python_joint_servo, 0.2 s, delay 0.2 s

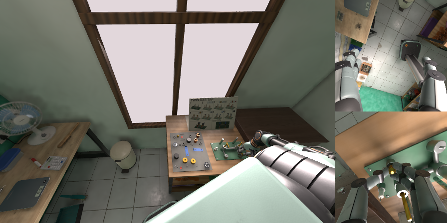R joints -28 60 55 87 -51 -89, 199 -683 54, 4 4 -100, 69 73 6, 3, tips 0 -12 144, 12 11 146, -12 5 145. L joints 25 82 114 -87 115 -63, 389 451 522, 1 -1 -100, 0 -100 1, 126, tips 0 75 145, 12 -74 147, -12 -74 147. Torso joints 899. Base. Head -26 46. Camera 125 -37 862, 63 -30 -72, -43 -90 0
right.servo_j([-0.482, 1.047, 0.963, 1.516, -0.885, -1.554])
right.gripper.move(0.003)
right.move_thumb(0.000, -0.012, 0.144)
right.move_index(0.012, 0.011, 0.146)
right.move_middle(-0.012, 0.005, 0.145)
left.servo_j([0.429, 1.423, 1.992, -1.517, 2.003, -1.105])
left.gripper.move(0.126)
left.move_thumb(0.000, 0.075, 0.145)
left.move_index(0.012, -0.074, 0.147)
left.move_middle(-0.012, -0.074, 0.147)
torso.move(0.899)
base.move(0.000, 0.000, 0.000)
head.move(-0.449, 0.801)

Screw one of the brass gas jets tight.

right.servo_j([-0.576, 1.072, 1.060, 1.502, -0.786, -0.630])
right.gripper.move(0.000)
right.move_thumb(0.000, -0.002, 0.140)
right.move_index(0.012, 0.003, 0.143)
right.move_middle(-0.012, -0.001, 0.143)
left.servo_j([0.421, 1.434, 1.991, -1.511, 1.992, -1.109])
